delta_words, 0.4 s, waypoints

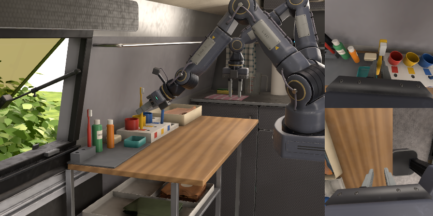R 329 257 1984, 0 100 0, 94 0 -35, 30. L -81 278 1651, -76 58 29, 36 0 93, 11. Base. Camera 1239, 0 16 99, 100 0 0

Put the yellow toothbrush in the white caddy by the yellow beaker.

R right 0 L right 45 down 8 away 124 tipaway 0 close 3 B500500500
